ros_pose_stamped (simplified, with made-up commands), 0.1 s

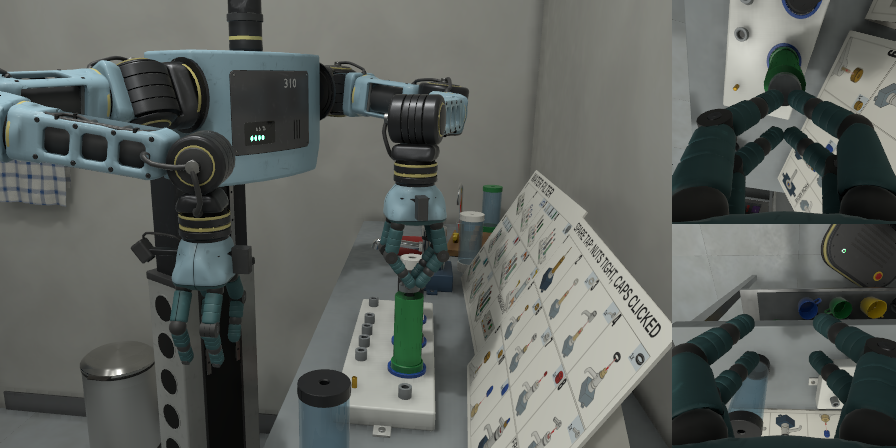R 350 -350 151, 0 0 -100, -50 86 0, 46, tips 19 -31 131, 19 31 131, -19 31 131, -19 -31 131. L 465 -76 189, 0 1 -100, 71 71 1, 2, tips 19 11 131, 19 -8 131, -19 -8 131, -19 8 131. Base. Camera 881 -769 464, -61 76 -24, 78 63 0
right_pose: {position: {x: 0.3495, y: -0.3503, z: 0.1507}, orientation: {x: 0.260, y: -0.966, z: -0.001, w: 0.002}}
right_gripper: {position: 0.0464}
right_thumb: {thumb_x: 0.0186, thumb_y: -0.0313, thumb_z: 0.1308}
right_index: {index_x: 0.0186, index_y: 0.0312, index_z: 0.1307}
right_middle: {middle_x: -0.0186, middle_y: 0.0307, middle_z: 0.1307}
right_ring: {ring_x: -0.0186, ring_y: -0.0309, ring_z: 0.1311}
left_pose: {position: {x: 0.4650, y: -0.0765, z: 0.1887}, orientation: {x: -0.384, y: -0.923, z: -0.003, w: 0.001}}
left_gripper: {position: 0.0024}
left_thumb: {thumb_x: 0.0188, thumb_y: 0.0106, thumb_z: 0.1306}
left_index: {index_x: 0.0186, index_y: -0.0081, index_z: 0.1310}
left_middle: {middle_x: -0.0186, middle_y: -0.0076, middle_z: 0.1312}
left_ring: {ring_x: -0.0186, ring_y: 0.0076, ring_z: 0.1310}
base: {forward: 0.0000, left: 0.0000, turn_left: 0.000}

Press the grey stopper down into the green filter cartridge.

right_pose: {position: {x: 0.3496, y: -0.3503, z: 0.1506}, orientation: {x: 0.260, y: -0.966, z: 0.000, w: 0.002}}
right_gripper: {position: 0.0465}
right_thumb: {thumb_x: 0.0183, thumb_y: -0.0316, thumb_z: 0.1309}
right_index: {index_x: 0.0186, index_y: 0.0317, index_z: 0.1306}
right_middle: {middle_x: -0.0186, middle_y: 0.0314, middle_z: 0.1308}
right_ring: {ring_x: -0.0186, ring_y: -0.0313, ring_z: 0.1311}
left_pose: {position: {x: 0.4651, y: -0.0762, z: 0.1805}, orientation: {x: -0.384, y: -0.923, z: -0.003, w: 0.001}}
left_gripper: {position: 0.0000}
left_thumb: {thumb_x: 0.0188, thumb_y: 0.0066, thumb_z: 0.1311}
left_index: {index_x: 0.0186, index_y: -0.0045, index_z: 0.1310}
left_middle: {middle_x: -0.0186, middle_y: -0.0042, middle_z: 0.1311}
left_ring: {ring_x: -0.0186, ring_y: 0.0044, ring_z: 0.1310}
